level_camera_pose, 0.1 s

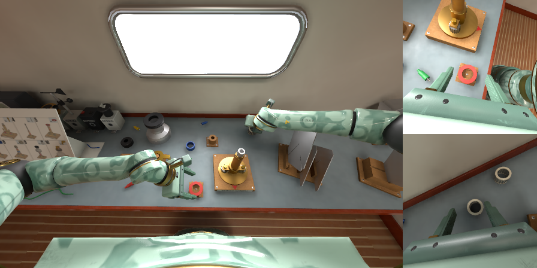R 261 500 448, 15 79 59, 97 1 -25, 66. L -34 501 156, 56 83 4, 7 0 -100, 74. Base. Head 0 52. Camera 571, 0 79 62, 100 0 0
R565625362515579559597501475066 L492625289556583504507500400074 B500500500 E500500

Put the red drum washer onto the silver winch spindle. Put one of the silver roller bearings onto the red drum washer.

R567627362521579557594501465066 E501500
